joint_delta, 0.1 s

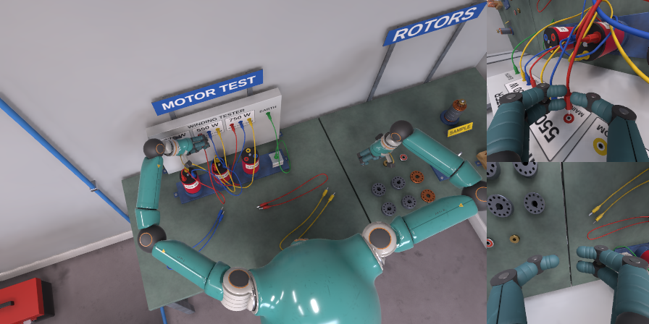R joints 118 117 -85 120 115 -81 -61, 393 -378 193, 9 20 -98, 1 98 20, 23, tips 0 -20 129, 12 19 131, -12 19 130. L joints 92 69 -41 74 -63 77 115, 634 204 241, 19 -70 -69, 10 71 -70, 4, tips 0 11 130, 12 -9 129, -12 -9 132. Torso joints 395. Base. Camera -91 204 1548, 42 -8 -90, -30 -95 -5

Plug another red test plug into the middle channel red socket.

R500500500500500500500501t500499500i500500500m500500500 L520481490463495518494496t500483488i500510494m500518490
